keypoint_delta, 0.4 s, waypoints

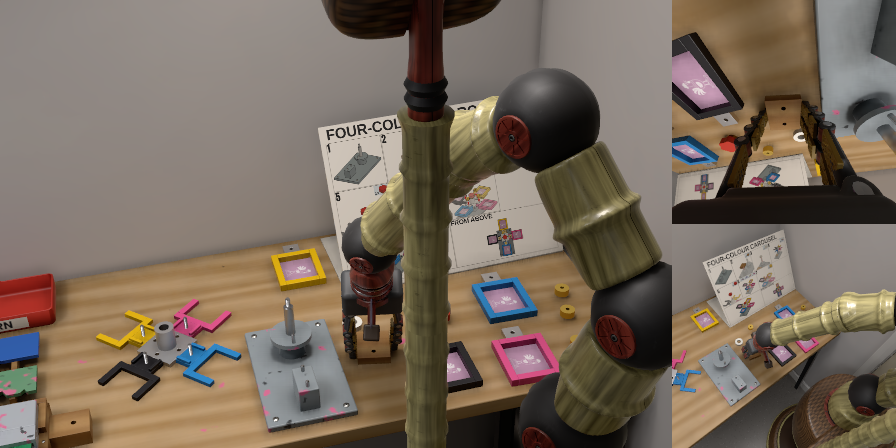R 10 1031 1242, 0 93 36, -100 0 0, 53. Camera 1059, -3 54 84, 100 5 0

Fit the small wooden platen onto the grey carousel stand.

R467434458484501504502500494
